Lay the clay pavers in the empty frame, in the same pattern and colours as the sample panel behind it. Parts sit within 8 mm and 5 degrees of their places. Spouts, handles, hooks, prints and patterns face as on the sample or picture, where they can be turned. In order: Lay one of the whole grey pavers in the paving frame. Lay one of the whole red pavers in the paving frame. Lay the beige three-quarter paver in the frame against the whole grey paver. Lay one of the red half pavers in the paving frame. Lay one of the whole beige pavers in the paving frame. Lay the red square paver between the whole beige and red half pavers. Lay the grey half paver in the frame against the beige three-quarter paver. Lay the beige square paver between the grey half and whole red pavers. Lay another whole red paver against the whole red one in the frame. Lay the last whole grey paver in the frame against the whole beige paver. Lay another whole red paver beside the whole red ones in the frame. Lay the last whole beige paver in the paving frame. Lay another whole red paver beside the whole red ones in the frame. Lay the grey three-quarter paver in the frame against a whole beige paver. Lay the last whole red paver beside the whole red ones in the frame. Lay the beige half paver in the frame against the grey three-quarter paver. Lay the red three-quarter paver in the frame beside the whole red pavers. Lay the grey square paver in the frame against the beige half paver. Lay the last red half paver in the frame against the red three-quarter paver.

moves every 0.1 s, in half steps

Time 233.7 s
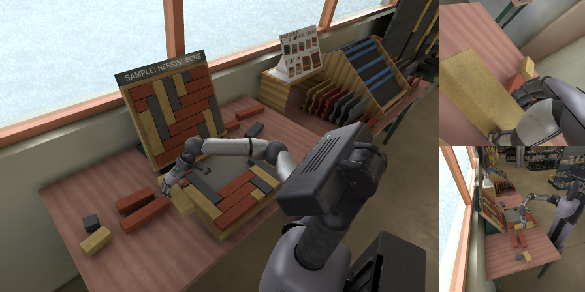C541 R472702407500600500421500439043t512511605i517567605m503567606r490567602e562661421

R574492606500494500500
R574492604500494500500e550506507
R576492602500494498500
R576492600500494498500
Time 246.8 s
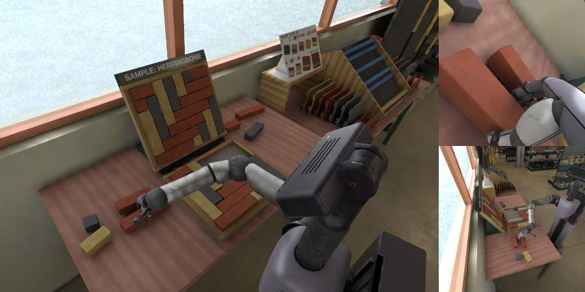C541 R442725397500600500433500574046t512510605i518569605m503569605r489569602e528664403

Rt501516498i500491499m500494499r500497500
Rt502526494i500484498m500491498r500496499
Rt502529493i499482497m500490498r501495499
Rt502530492i499481496m500489498r501495499
hold
R502494498
R502488498
R502480498
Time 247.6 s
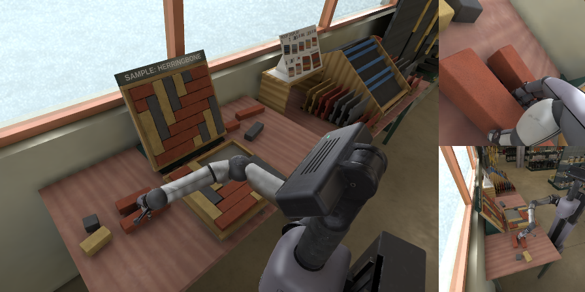C541 R442725397500600500433500574043t513512605i517567605m503568605r490568602e528664403

R500468498
R500452498
R500438496
R502422496
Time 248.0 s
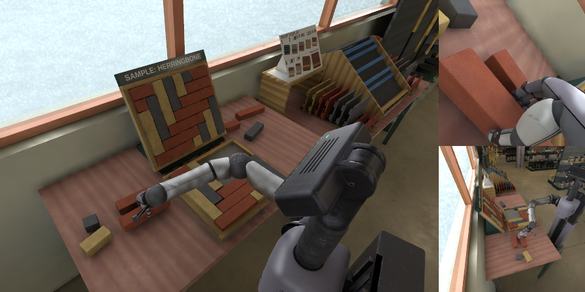C541 R442719397500600500433500574043t513512605i517567605m503567605r490567602e529662403

R502420496
R500422496e502476502
R500432496e506480503
R500444498e500486500
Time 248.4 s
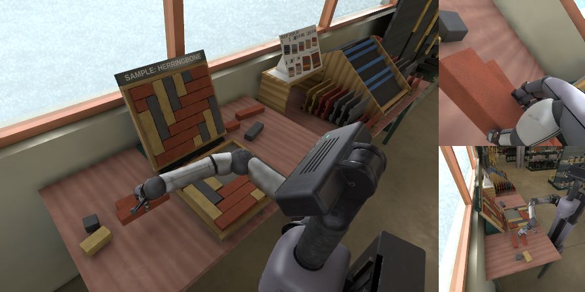C541 R442709397500600500433500574043t513512605i517567605m503567606r490567602e530657404

R502458498e502482500
R502470498
hold
hold
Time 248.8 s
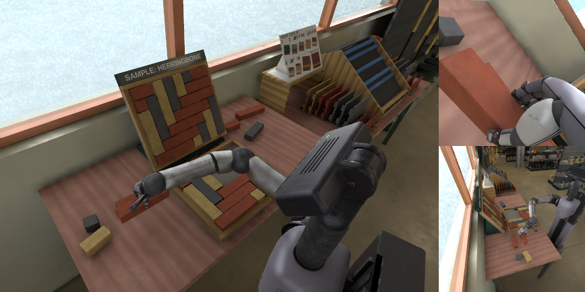C541 R442706397500600500433500574043t513512605i517567605m503567606r490567602e530655404

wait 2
R502490496
hold
R505490494
hold
R504490496
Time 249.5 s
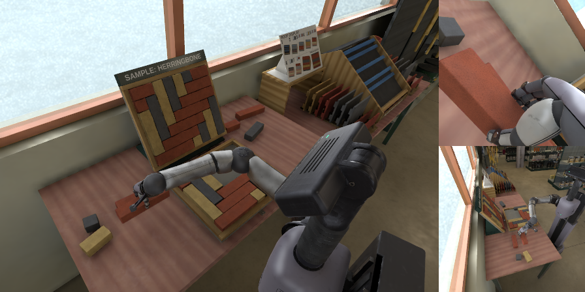C541 R442706397500600500433500574043t513512605i517567605m503567606r490567602e530655404

Rt500530491r500496500
hold
hold
R510484503
R517480510
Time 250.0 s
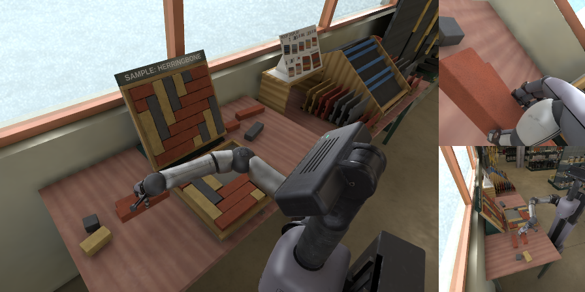C541 R442706397500600500433500574043t513512605i517567605m503567606r489568602e530655404

R526476519
R536476526
R543478533
R550480537
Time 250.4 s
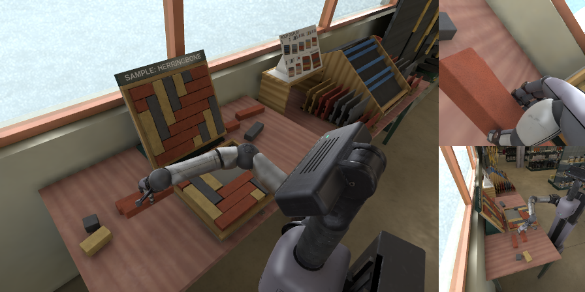C541 R446704401500600500433500574043t513512605i517567605m503567606r489568602e535653408

R560482544
R567484551e566500541
R575486556
R579486558
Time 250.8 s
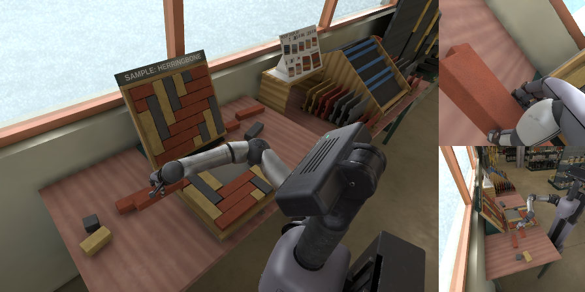C541 R456702409500600500433500574043t513512604i517567605m503567606r489568602e545653414

R582488559
R584488559
R586490559
R588490561e594508524
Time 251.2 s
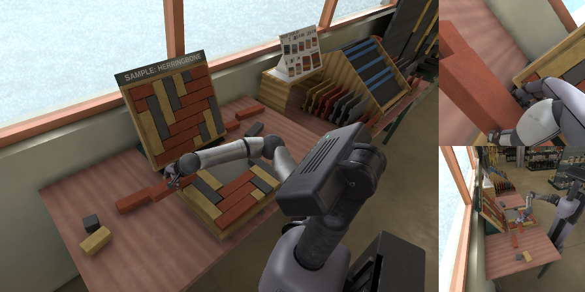C541 R469702418500600500433500574043t513512604i517567605m503567606r489568602e559653420

R592492562
R596490564
R600490564
R604490565
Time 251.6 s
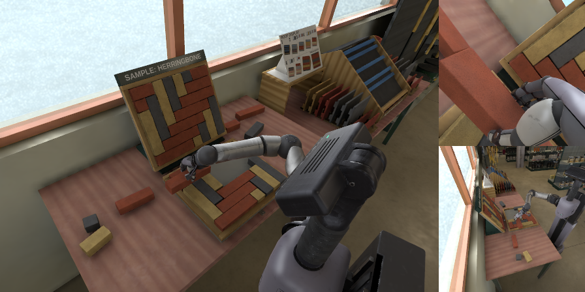C541 R483702429500600500433500574043t513512604i517567605m503567606r489568602e575654422

R608490563
R610490563
R612490564
R612490562
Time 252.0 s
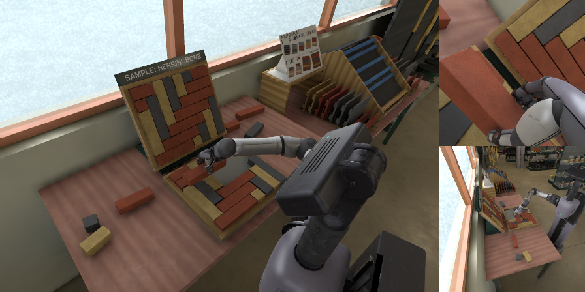C541 R500702439500600500433500574043t513512604i517567605m503567606r489568602e592656421

R613492560
R609490555
R601490551
R592490544t499530492i501482497m501489497r499495499
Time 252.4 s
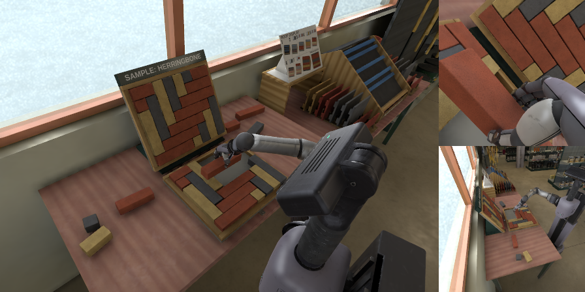C541 R517702449500600500433500574043t513512604i517567605m503567606r489568602e607660416

R577490534
R562490526
R544490519
R531490513e519500490
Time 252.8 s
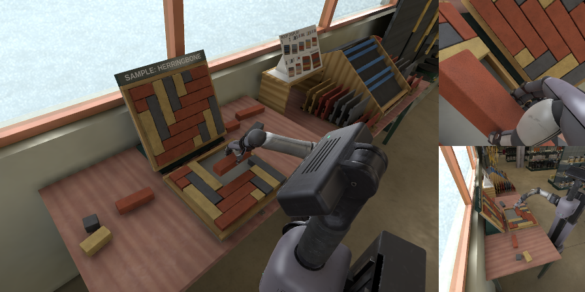C541 R528702454500600500433500574043t511511605i519566605m504567605r489568602e615662412

Rt502531492e511496495
hold
hold
hold
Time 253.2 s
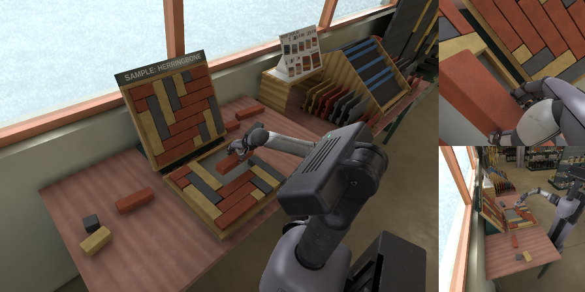C541 R530702455500600500433500574043t511511605i519566605m504567605r489568602e616662411

R500490496
hold
Rt503531492i499483497
hold
hold
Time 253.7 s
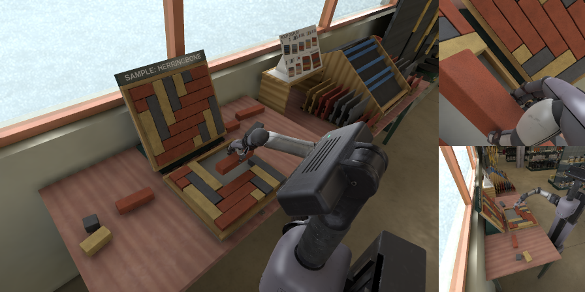C541 R530702455500600500433500574043t512511605i518566606m504567605r489567602e616662411

R498490496
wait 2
R499498494
R501508492500500502500
R501534492
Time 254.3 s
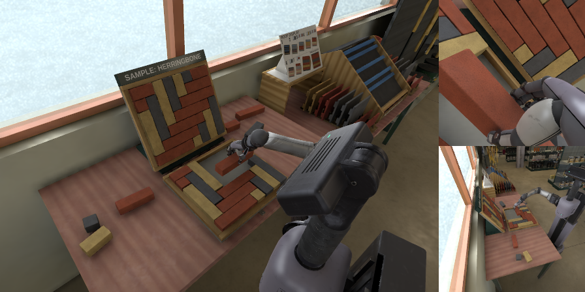C541 R530704455500600500433500574043t512511605i518566606m504567605r488567602e616662411

R501556494
R501568494
R500564496500500500500
R500552496
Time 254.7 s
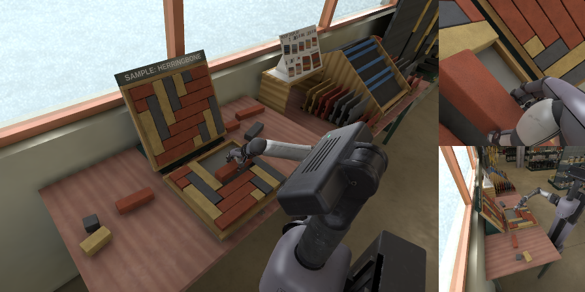C541 R530714455499600500433500574043t512511605i518566606m504567605r488567602e616662411

R500538496
R500526496
R502514498
R502508498
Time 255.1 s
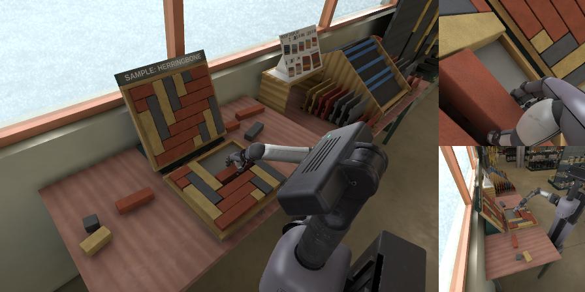C541 R530720455499600499433500574043t512511605i518566606m504567605r488567602e616663411

R502504496
hold
Rt503531491r501495500
hold
hold
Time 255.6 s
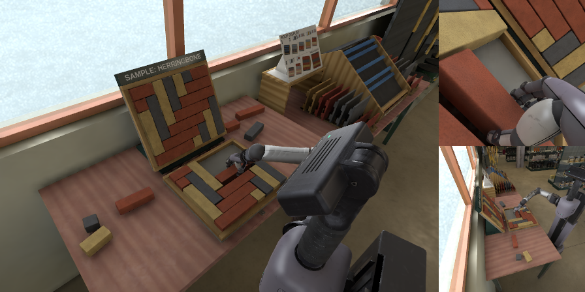C541 R530722455499600500433500574043t513511605i518566606m504567605r489567602e616663411

R500500498t501516498i499491499m500495499r500498500
Rt499500500i500499500m500499500r499500500
R500502498t499498500i500501500m500502500r499502500
Rt499498500i500503500m500503500r500503500
Rt500497500i500504500m500504500r500504500
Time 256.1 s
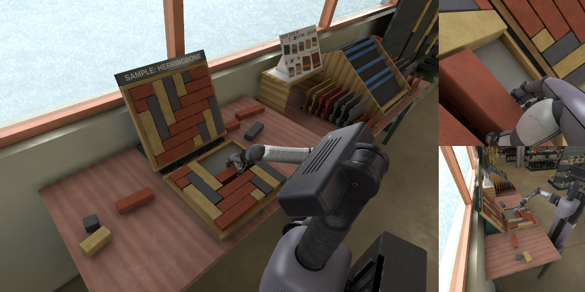C541 R530722455499600500433499574047t513508605i518568606m504568606r488568602e615663411

R500500498498500498500t500494500i500507500m500506500r500506500
R498492502487500489500t500496500i500504500m500503500r500503500
R496482504476500477500t500499500i500501500r501501500
R494476501467500469500
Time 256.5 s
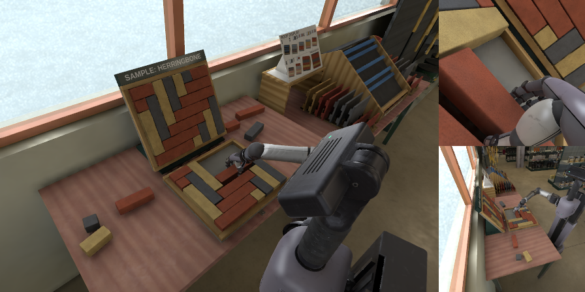C541 R531722455502600497433504574057t512504605i518573606m504573606r489573602e613662413

R496476498465498464500t500502500
R503480490473498473500
R510488485
R514492479
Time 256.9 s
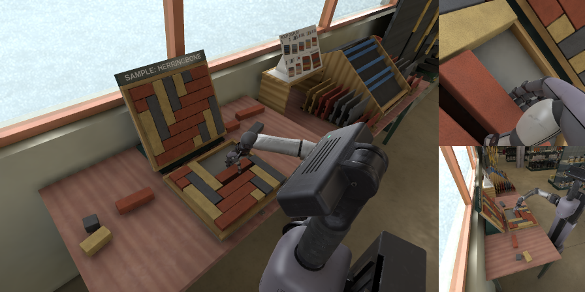C541 R531718454519596479435528571055t512506605i518574606m504574606r489573602e607660416

R516496478
R516496482i499498499m499498499
R511498487
R507498491
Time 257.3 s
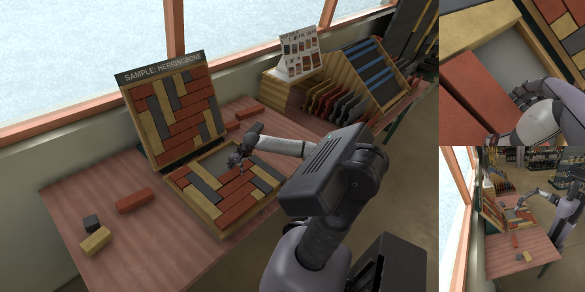C541 R533718452519596479436529571055t512506605i518573605m503573605r490573602e609661415

Ri500498500m500498500
hold
hold
hold
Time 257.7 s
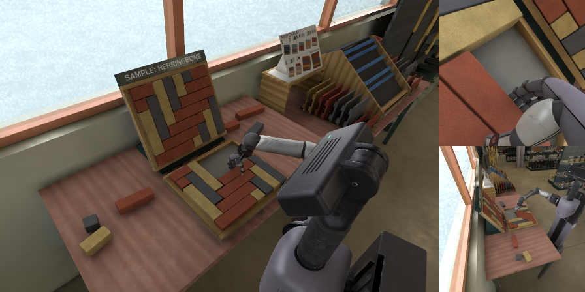C541 R534718451519596479436529571054t512506605i518573605m503573605r490573602e609661415

R496492502t500491499i500508500m500508500r500509500
R493482505t500490500i500510500m501511500r500510500
R491466507506500505500i500510500m501511500
R493454505511500509500i500504500m500504500
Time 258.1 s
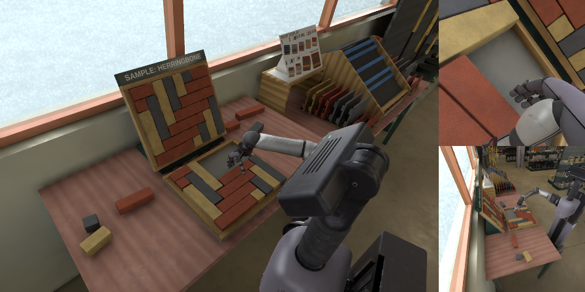C541 R533715452518596479435528571074t512496605i518583605m504583605r489582603e609661415

R492454503513498511500
R488460501513496511500i500499500
R478470500511490511500
R468476499513486513500
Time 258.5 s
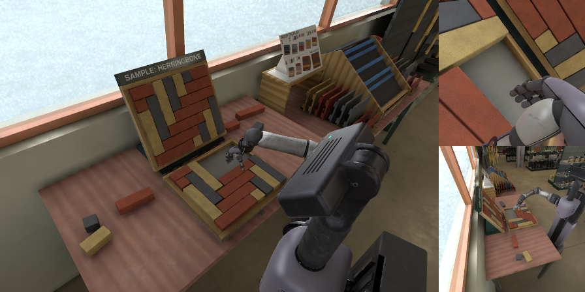C541 R531709453513598486432519571074t512496605i518582605m503583605r489583602e611661414

R460482494516482518500
R457488488520480520500
R460494478518478520500
R465496470514478518500
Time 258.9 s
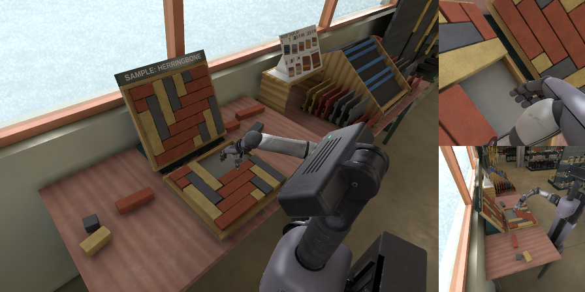C541 R525708452505600496424506565074t512496605i518582605m503583605r489583602e611661414

R472498463509478511500
R476498461505480507500
R483498466
R490498477500490502500
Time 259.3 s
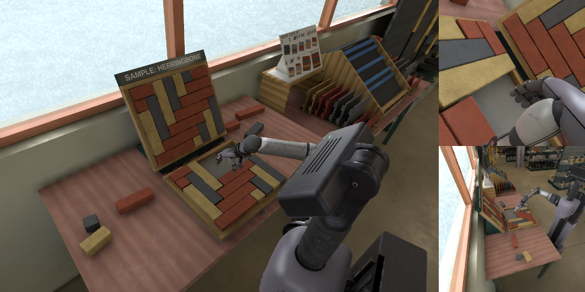C541 R520708446500600500417500556074t512496605i518582605m503583605r489583602e612661413

R495498485
R499500494500498500500
R498500496
hold
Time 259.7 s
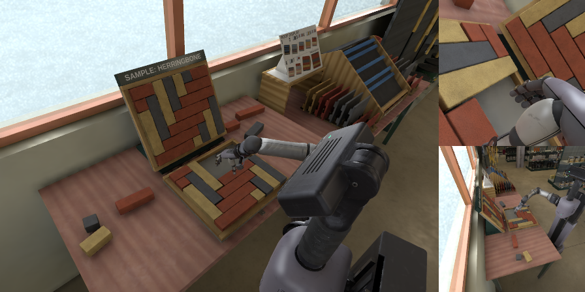C541 R520708445500600500417500555074t512496605i518582605m503583605r489583602e612661413

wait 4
R498498500
R498500502
hold
hold
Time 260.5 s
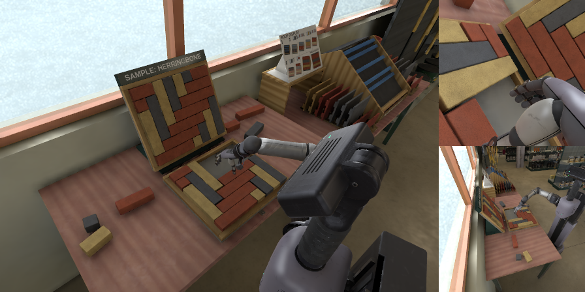C541 R520708445500600500417500555074t512496605i518582605m503583605r489583602e612661413

hold
hold
B501498500
B501491500
B502481500
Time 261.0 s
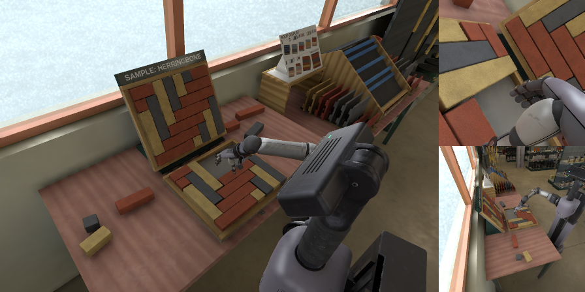C541 R520708446500600500417500555074t512496605i518582605m503583605r489583602e612661414

R502500502 B503471500
B505461500
B506453500
B507445500
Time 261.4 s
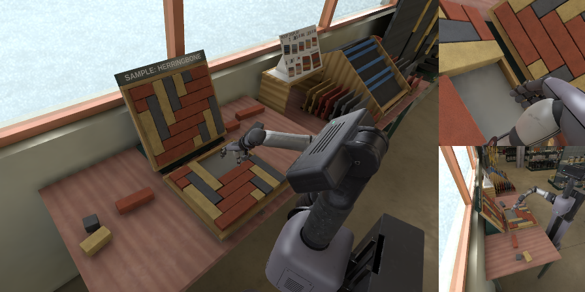C541 R527708460500600500417500555074t512496605i518582605m503583605r489583602e619661428

B508439500
B509434500
B509431500
B509429500
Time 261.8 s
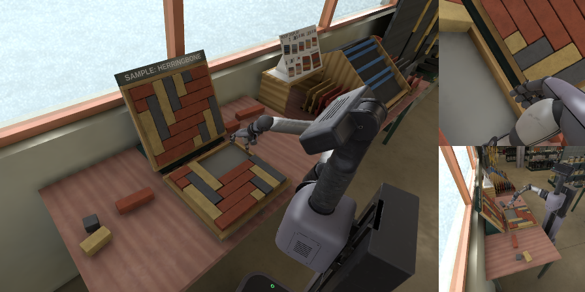C541 R539708484500600500417500555074t512496605i518582605m503583605r489583602e631661452

B509429500
B508430500
B508432500
B508436500
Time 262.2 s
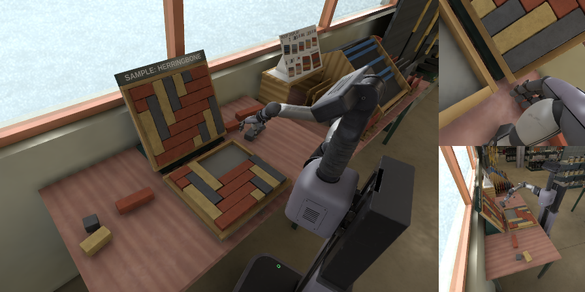C541 R550708508500600500417500555074t512496605i518582605m503583605r489583602e643661479

B507442499
B506449500
B505456500
B505465500
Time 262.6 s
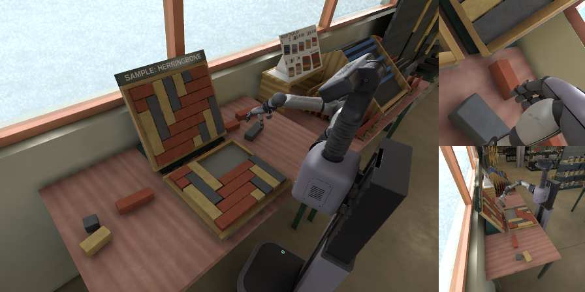C541 R561708531500600500417500555074t512496605i518582605m503583605r489583602e653661499

B504475500
B502485500
hold
hold
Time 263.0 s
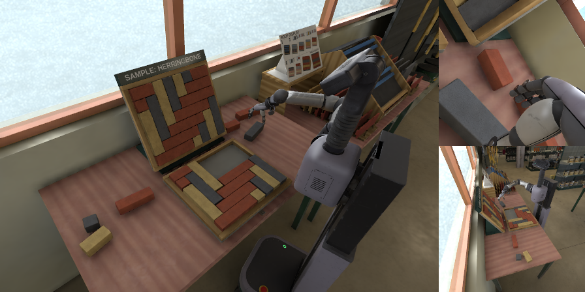C541 R564708538500600500417500555074t512496605i518582605m503583605r489583602e656661506

hold
hold
hold
R498512498t500505500i500494500m500494500r500495500
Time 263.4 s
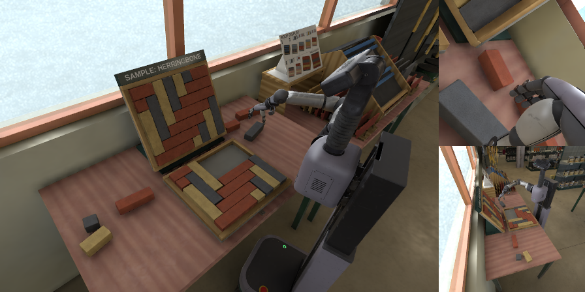C541 R564708537500600500417500555074t512496605i518582605m503583605r489583602e656661505

R497522494t500510500m500490500r500490500
R495536491i500495500m500495500r500496500
R495546493t500502499i500495500m500495500r500496500
R495552493t500502500m500497500r500497500
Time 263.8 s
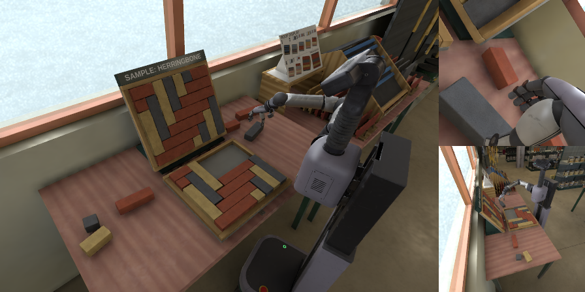C541 R564712537500600500417500555058t513505605i517576605m503575605r489576603e656661506

R496554496t500506500i500495500
R498552498t500502500i500499500
R500550498t500510500i500494500m500497500
R500540498t500498500i500501500m500499500
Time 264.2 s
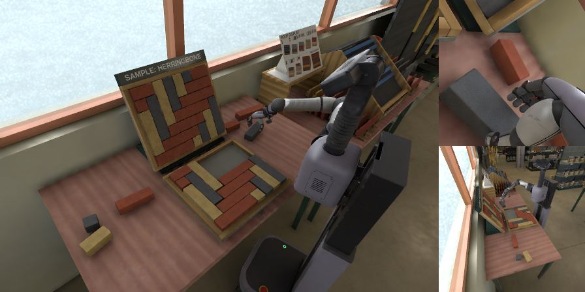C541 R563720537500600500417500555052t513508605i517572605m503573605r490573602e654662506

R500530498i500501500m500501500
Rm500501500
hold
R498502498
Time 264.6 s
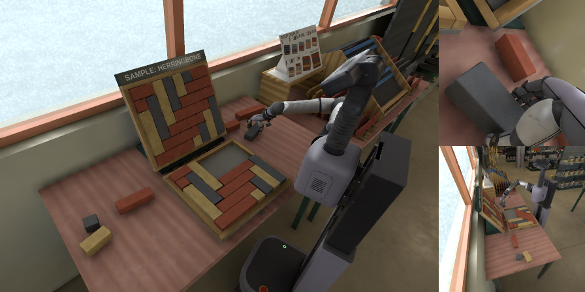C541 R564725537500600500417500555053t512506605i517572605m503572605r490573603e654662507

hold
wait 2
Rt500504500i500495500m500495500r500495500
hold
Rt500504500i500495500m500495500
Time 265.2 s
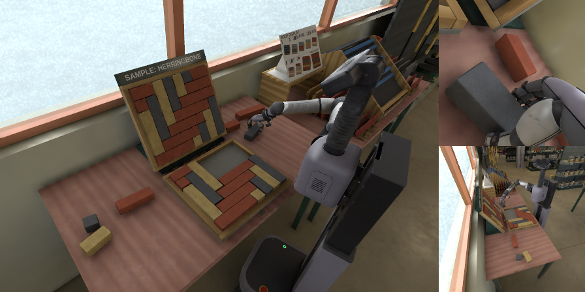C541 R563725536500600500417500555048t513508605i517569605m503569605r490569603e654662507

Rt500504500i501500500m500499500r500495500
Ri500498500m500499500r500494500
Rt501516498i500491499m500495499r500498499
Rt502527494i499485498m500492498r500496499
Rt502530492i499484497m500491497r500496499
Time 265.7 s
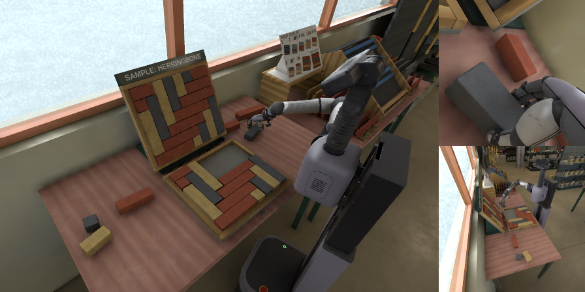C541 R563725536500600500417500555044t513511605i518567605m503567605r489567602e654662507

R500498498500502500500t502531492i499482497m500489498
hold
R500494498r501495499
R500490500
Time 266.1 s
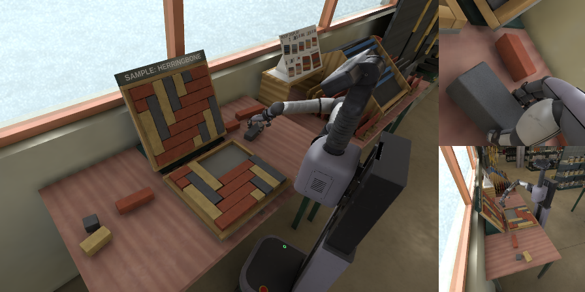C541 R563725536500600500417500556043t513512605i517567605m503567605r489567602e654662507

R498486500
R498480498
R498472498
R498464496
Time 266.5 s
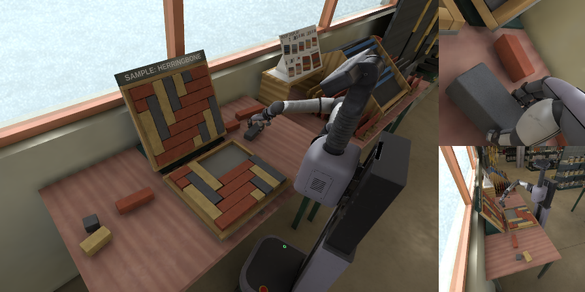C541 R563724537500600500417500556043t514511605i517567605m503566606r490566602e654662507

R498460496t500531491r500496500
R498450496
R495444493500498500500
R491438489500494500500
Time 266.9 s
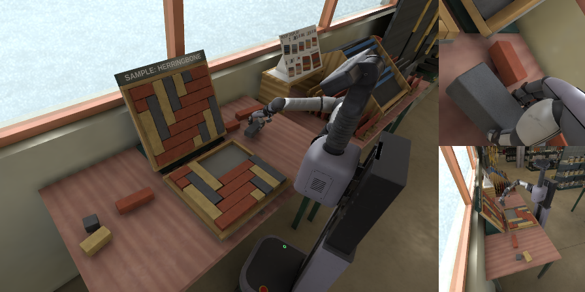C541 R563718536500600500417500556043t513512605i517567605m503567606r489567602e655662506

R486438482500492500500
R478436476500488500500
R471442467500484500500
R464446460500480500500
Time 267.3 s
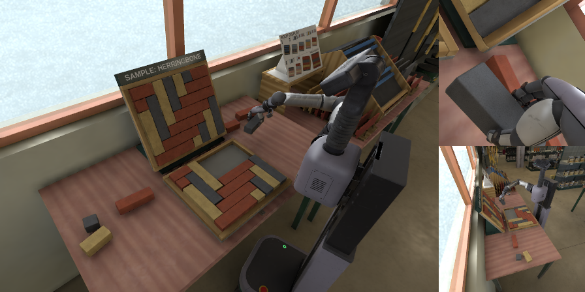C541 R560709534500600500414500551043t513512605i517567605m503567606r489567602e654661507

R457456451500474500500t499530492i501482496
R449462445500470500500
R446470440500466500500
R442478434500464500500
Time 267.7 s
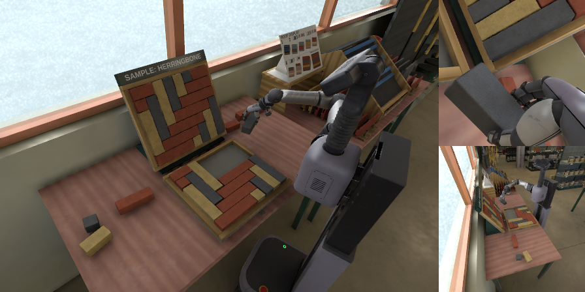C541 R553704526500600500407500538043t512511605i518566605m503567606r490567602e649659509

R439484429500464500500
R437490425500462500500
R435492423500460502500
R436492421500458502500
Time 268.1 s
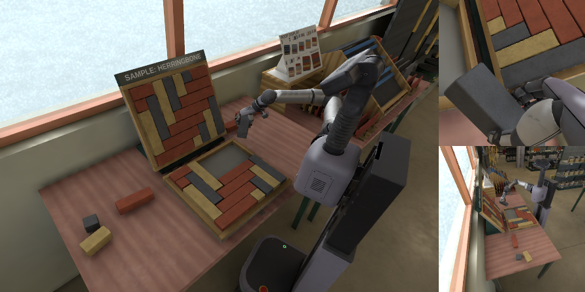C541 R543702515501600500402501518043t512511605i518566605m503567606r490567602e641656512

R436494417500458502500e436490514
R434494413500458500500e426494513
R435494409500456500500e423496510
R433492407500454500500e417488506
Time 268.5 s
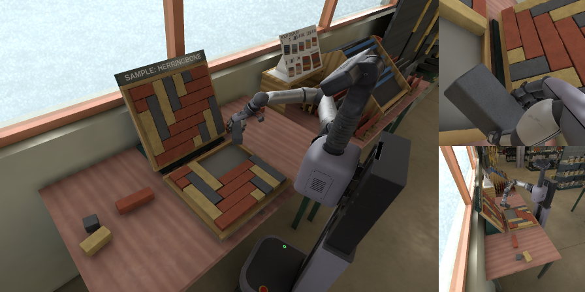C541 R533703503500600500400500495043t512511605i518566605m503567606r490567602e630655514

R435492405500454500500e413488501
R437492403500454500500t502531492e416492499
R437492403500454502500e414496495
R440494401500454502500
